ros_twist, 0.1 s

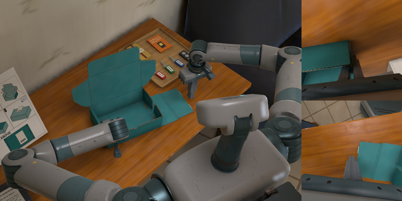R 605 -325 30, 1 0 -100, 2 100 0, 0. L 604 101 26, 59 0 -81, 2 100 2, 9. Base. Camera -324 468 1420, 54 -34 -77, -49 -87 5

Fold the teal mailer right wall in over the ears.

right_twist: {linear: {x: 0.004, y: 0.020, z: -0.045}, angular: {x: 0.00, y: 0.00, z: 0.00}}
right_gripper: {position: 0.000}
left_twist: {linear: {x: 0.000, y: 0.000, z: 0.000}, angular: {x: 0.00, y: 0.00, z: 0.00}}
left_gripper: {position: 0.000}
cmd_vel: {linear: {x: 0.000, y: 0.000}, angular: {z: 0.00}}
